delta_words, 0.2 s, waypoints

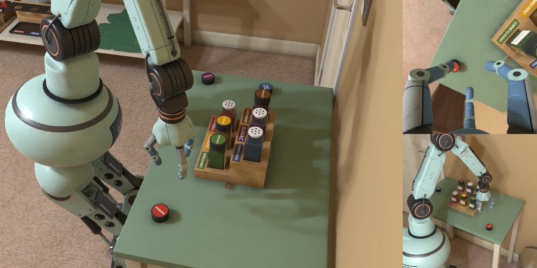R -64 818 804, 0 100 1, 99 0 -13, 66, tips 0 -41 147, 36 20 147, -36 20 147. Base. Camera 954, 0 67 74, 100 0 0

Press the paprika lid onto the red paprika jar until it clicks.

R left 26 down 38 near 36 tipnear 1 open 1t500500500i500500500m499501500
